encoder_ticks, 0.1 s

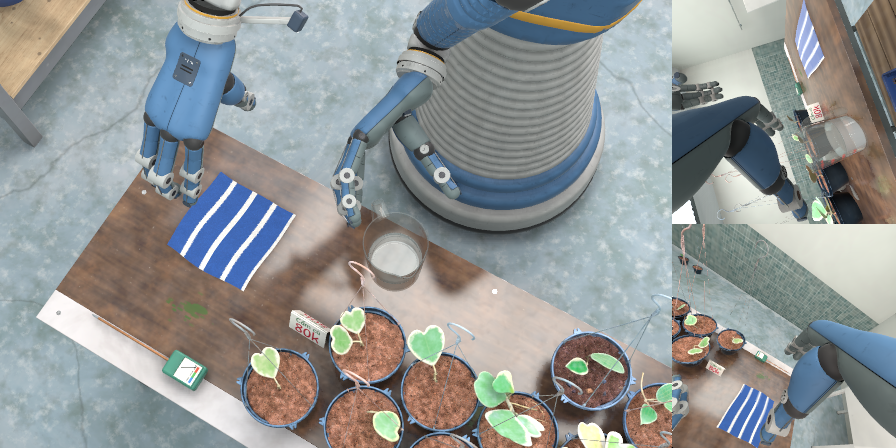R joints 145 -3 0 104 5 -4 -2, 757 -243 1103, 0 0 -100, 100 0 0, 154, tips 26 -17 196, 37 167 199, 7 168 200, -22 168 194. L joints 103 -24 31 107 40 97 -95, 621 23 900, 66 69 -30, -73 69 -2, 154, tips 27 17 196, 37 -167 198, 7 -168 200, -22 -169 194. Torso joints 332. Camera 1151 285 2351, -28 -22 -93, -51 86 -5
3699,2015,2053,3227,2100,2002,2029,154,26,-17,196,37,167,199,7,168,200,-22,168,194,3214,1776,2399,3268,2501,3150,969,154,27,17,196,37,-167,198,7,-168,200,-22,-169,194,332

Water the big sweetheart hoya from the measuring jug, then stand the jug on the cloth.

3698,2015,2053,3225,2100,2000,2029,154,26,-17,196,37,167,199,7,168,200,-22,168,194,3160,1776,2388,3236,2441,3185,911,154,26,17,196,37,-167,198,7,-168,200,-22,-169,194,333
